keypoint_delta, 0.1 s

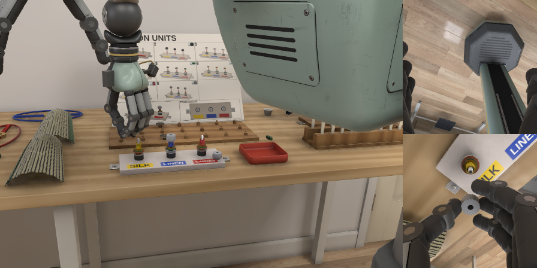R -156 258 748, 0 100 -1, 85 0 -52, 16, tips 0 -17 145, 23 11 146, 0 17 148, -23 10 145. L -209 74 514, 0 100 0, 81 0 59, 126, tips 0 76 145, 23 -74 147, 0 -74 147, -23 -74 147. Base. Camera 356, 1 34 94, 100 -2 0

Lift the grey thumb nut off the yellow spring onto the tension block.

R497500495519500499480500501t500506498i500500500m500488496r500500499 L500500500 B500500500
